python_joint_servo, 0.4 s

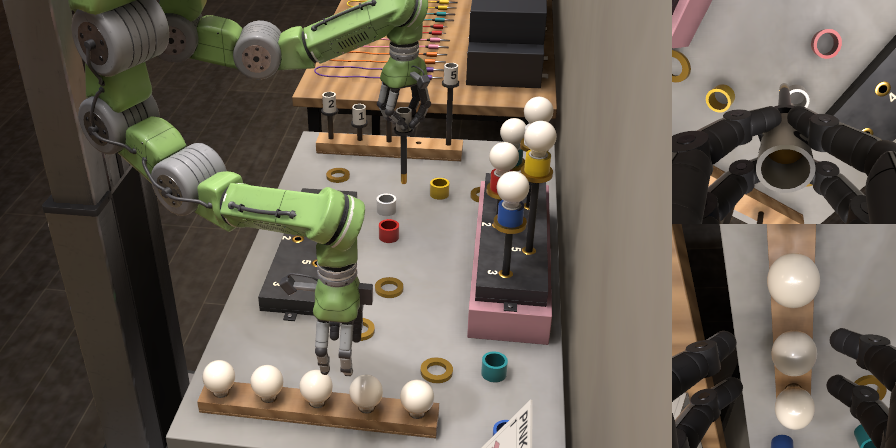R joints 27 -16 70 49 133 130 16, 452 -390 161, 0 0 -100, 0 100 0, 63, tips 18 -40 147, 18 39 147, -18 39 147, -18 -39 147. L joints 7 -23 86 50 60 -148 88, 474 250 244, 0 1 -100, -82 -58 0, 3, tips 19 9 144, 18 -10 145, -18 -10 144, -18 11 145. Torso joints 802. Base. Camera 679 -1436 1121, -18 81 -56, 98 18 -4
right.servo_j([0.477, -0.275, 1.220, 0.861, 2.319, 2.271, 0.272])
right.gripper.move(0.063)
right.move_thumb(0.018, -0.040, 0.147)
right.move_index(0.018, 0.039, 0.147)
right.move_middle(-0.018, 0.039, 0.147)
right.move_ring(-0.018, -0.039, 0.147)
left.servo_j([0.130, -0.405, 1.509, 0.865, 1.044, -2.585, 1.535])
left.gripper.move(0.003)
left.move_thumb(0.019, 0.009, 0.144)
left.move_index(0.018, -0.010, 0.145)
left.move_middle(-0.018, -0.010, 0.144)
left.move_ring(-0.018, 0.011, 0.145)
torso.move(0.802)
base.move(0.000, 0.000, 0.000)

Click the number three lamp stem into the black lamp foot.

right.servo_j([0.478, -0.276, 1.225, 0.860, 2.317, 2.276, 0.269])
right.move_thumb(0.018, -0.039, 0.147)
right.move_ring(-0.018, -0.040, 0.147)
left.servo_j([-0.128, -0.524, 1.545, 0.953, 1.066, -2.598, 1.651])
left.gripper.move(0.000)
left.move_thumb(0.018, -0.003, 0.138)
left.move_index(0.018, 0.012, 0.134)
left.move_middle(-0.018, 0.011, 0.134)
left.move_ring(-0.018, -0.012, 0.134)
torso.move(0.801)
